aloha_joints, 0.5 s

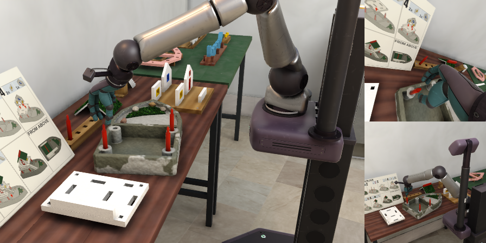R joints -64 39 -36 83 -15 48 76, 557 293 157, 0 2 -100, 88 -48 -1, 33, tips 15 23 124, 24 71 125, 7 71 125, -10 40 66, -21 39 59. Torso joints 645. Camera 50 1208 635, 25 -87 -43, -96 -29 1
[-1.117, 0.687, -0.632, 1.451, -0.255, 0.830, 1.320, 0.34, 0.015, 0.023, 0.124, 0.024, 0.071, 0.125, 0.007, 0.071, 0.125, -0.010, 0.040, 0.066, -0.021, 0.039, 0.059, 0.645]

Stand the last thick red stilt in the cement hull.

[-0.902, 0.780, -0.574, 1.241, -0.195, 0.860, 1.154, 0.34, 0.015, 0.023, 0.124, 0.024, 0.071, 0.125, 0.007, 0.071, 0.125, -0.010, 0.040, 0.066, -0.022, 0.039, 0.058, 0.645]
